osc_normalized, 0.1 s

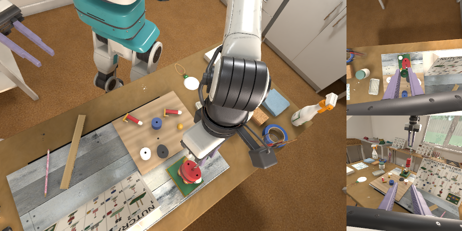R 427 44 336, 6 91 -40, 100 -6 0, 40. L 488 588 362, 7 15 -99, 90 -44 0, 23. Base. Camera 635 518 801, -43 -9 -90, -43 90 11

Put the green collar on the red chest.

[0.000, 0.000, 0.000, 0.000, 0.000, 0.000, 0.37, 0.019, 0.004, -0.008, 0.000, 0.000, 0.000, 1.00, 0.000, 0.000, 0.000]
